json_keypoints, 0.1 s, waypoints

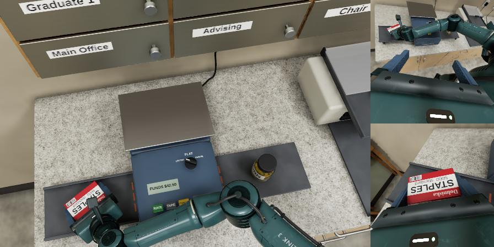R 689 -142 81, 81 -22 -54, -25 -97 2, 100. L 320 56 392, 25 -76 -60, -93 -37 8, 110. Camera 347 -107 999, 24 -37 -90, -83 -56 1
{"right": {"points": [591.8, -115.0, 146.3, 704.1, -84.1, 80.0, 673.7, -199.9, 82.5]}, "left": {"points": [290.3, 146.6, 464.2, 260.1, 31.7, 397.1, 380.6, 79.4, 387.1]}}

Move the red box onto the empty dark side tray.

{"right": {"points": [591.4, -115.6, 138.0, 702.8, -88.8, 72.5, 675.1, -195.1, 74.0]}, "left": {"points": [290.0, 146.7, 464.2, 259.8, 31.7, 397.1, 380.3, 79.5, 387.0]}}
